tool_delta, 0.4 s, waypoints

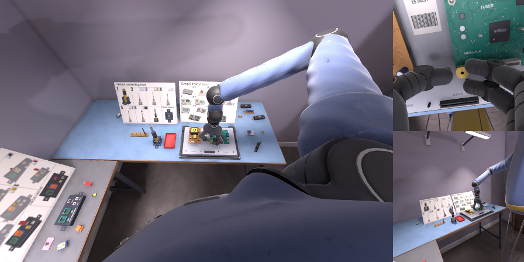R 94 749 453, 1 100 0, 97 -1 -24, 14, tips 0 -19 159, 15 17 160, -15 17 160. Base. Head -22 54. Camera 1578, 0 81 58, 100 0 0

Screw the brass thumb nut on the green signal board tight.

R497501500500500413501t500501500i500500500m500500500 B500500500
